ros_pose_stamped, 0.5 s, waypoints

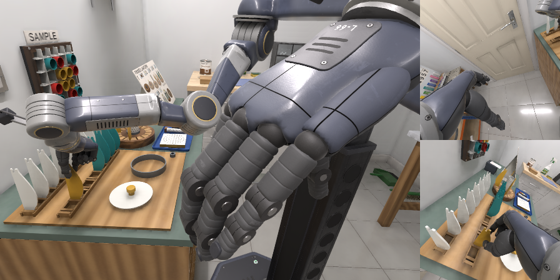R 609 -174 121, 21 -8 -97, -36 -93 0, 6, tips 15 32 124, 15 62 126, 7 44 75, -10 40 66, -21 39 59. L 361 312 358, 0 0 -100, -100 0 0, 96, tips 15 12 123, 21 -106 124, 4 -106 125, -13 -107 122, -28 -104 102. Base. Camera 461 433 485, -34 -83 -44, -93 35 5
right_pose: {position: {x: 0.6086, y: -0.1735, z: 0.1206}, orientation: {x: 0.976, y: -0.184, z: 0.111, w: 0.021}}
right_gripper: {position: 0.0063}
right_thumb: {thumb_x: 0.0152, thumb_y: 0.0315, thumb_z: 0.1241}
right_index: {index_x: 0.0153, index_y: 0.0619, index_z: 0.1257}
right_middle: {middle_x: 0.0065, middle_y: 0.0438, middle_z: 0.0746}
right_ring: {ring_x: -0.0100, ring_y: 0.0401, ring_z: 0.0658}
right_little: {little_x: -0.0211, little_y: 0.0394, little_z: 0.0594}
left_pose: {position: {x: 0.3609, y: 0.3122, z: 0.3583}, orientation: {x: 0.707, y: -0.707, z: 0.001, w: 0.001}}
left_gripper: {position: 0.0960}
left_thumb: {thumb_x: 0.0151, thumb_y: 0.0120, thumb_z: 0.1231}
left_index: {index_x: 0.0211, index_y: -0.1057, index_z: 0.1242}
left_middle: {middle_x: 0.0040, middle_y: -0.1062, middle_z: 0.1253}
left_ring: {ring_x: -0.0125, ring_y: -0.1069, ring_z: 0.1215}
left_little: {little_x: -0.0281, little_y: -0.1044, little_z: 0.1022}
base: {forward: 0.0000, left: 0.0000, turn_left: 0.000}

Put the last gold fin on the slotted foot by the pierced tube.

right_pose: {position: {x: 0.6089, y: -0.1735, z: 0.1207}, orientation: {x: 0.976, y: -0.184, z: 0.112, w: 0.021}}
right_gripper: {position: 0.0000}
right_thumb: {thumb_x: 0.0152, thumb_y: 0.0355, thumb_z: 0.1241}
right_index: {index_x: 0.0163, index_y: 0.0559, index_z: 0.1257}
right_middle: {middle_x: 0.0065, middle_y: 0.0439, middle_z: 0.0746}
right_little: {little_x: -0.0215, little_y: 0.0393, little_z: 0.0588}
left_pose: {position: {x: 0.3609, y: 0.3125, z: 0.3582}, orientation: {x: 0.707, y: -0.707, z: 0.001, w: 0.001}}
base: {forward: -0.0001, left: 0.0002, turn_left: 0.000}
